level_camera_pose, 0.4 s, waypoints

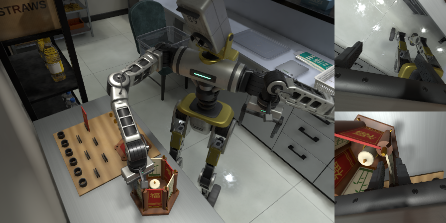R -84 850 487, 0 100 0, -83 0 -56, 24. L 349 656 612, 0 100 0, -88 0 48, 110. Base. Camera 1010, 2 69 72, 100 -3 0
R479712372500600500417500444024 L587664403500600500412500548110 B500500500

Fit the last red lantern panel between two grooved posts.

R478701372500600500417500444024
